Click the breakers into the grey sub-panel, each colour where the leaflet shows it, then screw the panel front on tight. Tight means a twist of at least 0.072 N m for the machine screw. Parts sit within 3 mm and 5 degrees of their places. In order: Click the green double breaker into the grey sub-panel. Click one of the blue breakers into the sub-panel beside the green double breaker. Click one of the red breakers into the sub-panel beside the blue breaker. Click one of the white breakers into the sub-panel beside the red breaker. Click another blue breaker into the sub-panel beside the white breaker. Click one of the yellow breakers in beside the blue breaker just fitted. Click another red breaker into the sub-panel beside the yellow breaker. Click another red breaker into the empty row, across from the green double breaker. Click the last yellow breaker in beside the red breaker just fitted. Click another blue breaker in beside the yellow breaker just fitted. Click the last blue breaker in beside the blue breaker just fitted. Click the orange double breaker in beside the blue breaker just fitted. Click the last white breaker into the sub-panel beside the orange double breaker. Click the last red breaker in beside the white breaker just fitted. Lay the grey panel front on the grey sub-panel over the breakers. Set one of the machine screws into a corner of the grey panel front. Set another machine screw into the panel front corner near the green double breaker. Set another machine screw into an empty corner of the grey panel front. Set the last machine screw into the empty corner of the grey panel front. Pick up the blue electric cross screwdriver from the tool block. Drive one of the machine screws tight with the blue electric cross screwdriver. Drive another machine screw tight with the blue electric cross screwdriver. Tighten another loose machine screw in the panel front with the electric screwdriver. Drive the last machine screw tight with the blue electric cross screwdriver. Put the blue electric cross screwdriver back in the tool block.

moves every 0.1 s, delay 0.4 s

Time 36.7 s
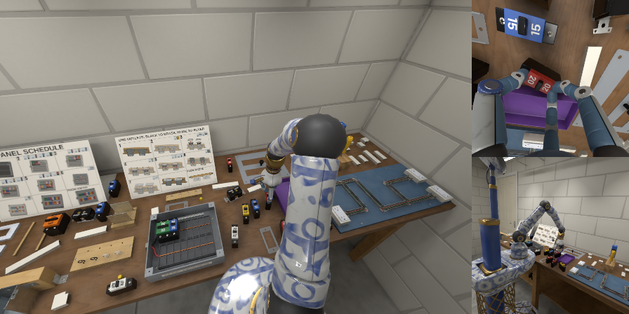C542 R537670377499600499508501600027t500453648i506507645m494507645e538550318

R466465488499496500500
R459473485499495500500
R454481483500495500500
R451489482500495500500
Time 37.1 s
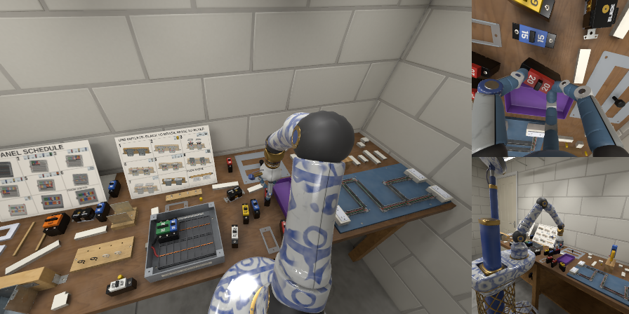C542 R532655375500600500507500600027t500453648i506506645m494506645e534543308

R450494481499495501500
R450498481499494501500
R450500481499494500500
R450502482499494500500
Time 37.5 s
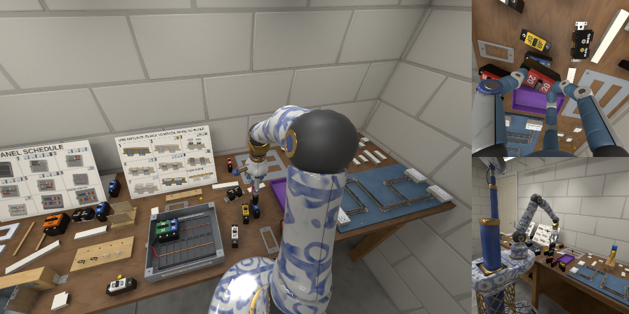C542 R514645368501600501500499600027t500453648i506506645m494506645e528539300

R449502482500494501500
R449502483500494501500
R449501483500494500500
R450500483499494500500
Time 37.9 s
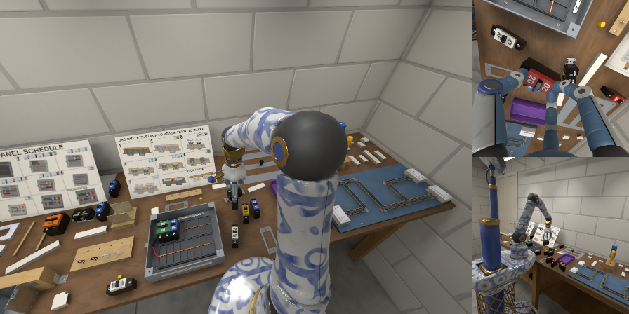C542 R492645360501600500492501600027t500453648i506506645m494506645e522539299

R449499481499494501500
R451500481500495501500
R454501482500496501500
R464501486500497501500
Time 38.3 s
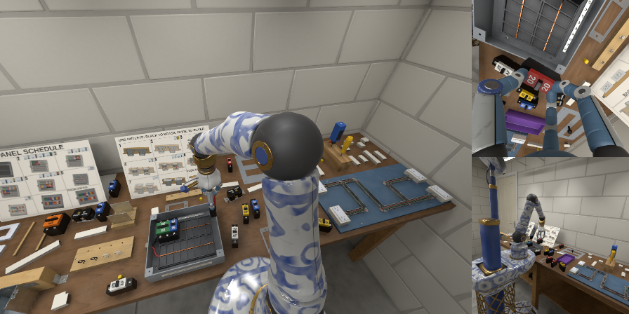C542 R471645352501600500483501598027t500453648i506506645m494506645e515540300

R476501491e491506506
R489500495
hold
R500499500
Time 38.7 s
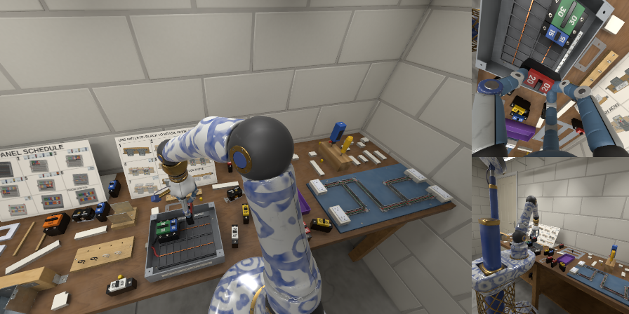C542 R450646344501600499476501597027t500453648i506506645m494506645e506543303

hold
R500501501
R500511501499499500500
R499521501498499500500
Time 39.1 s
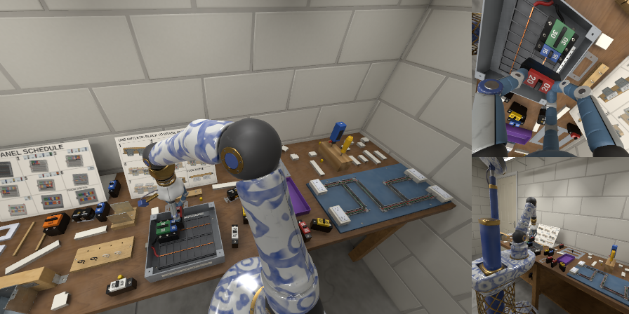C542 R446646343500600499475501597027t500453648i506506645m494506645e505544304

R498530501498499501500
R499532500498499501500
R498528500
R497522500
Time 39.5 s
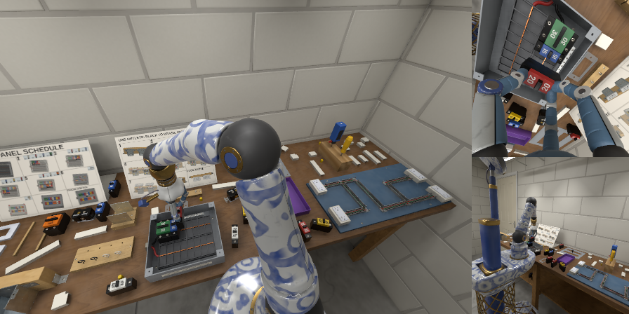C542 R445649343500600498474502597027t500453648i506506645m494506645e504546306

R498516499
R500511499
R500509500
R500508500
